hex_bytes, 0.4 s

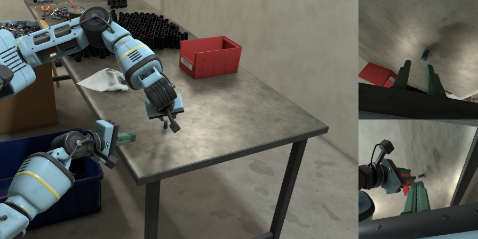R -99 655 951, 67 29 68, -16 96 -25, 0. L 7 670 1110, 12 74 66, -96 25 -10, 30. Camera 735, 4 52 85, 100 -7 0

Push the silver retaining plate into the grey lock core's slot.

800800800800800800FFF84483B8526E3733AB8BA2
